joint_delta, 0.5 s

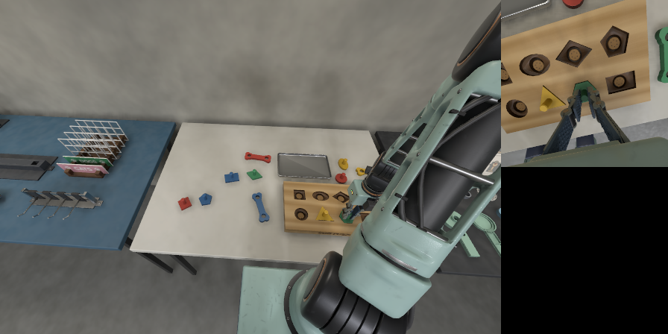R joints 31 36 -1 128 1 15 -34, 340 -199 58, 0 -1 -100, 1 -100 1, 15. Torso joints 361. Base. Camera -5 140 751, 61 4 -79, 7 -100 0

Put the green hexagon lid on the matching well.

R501500500500500500500513
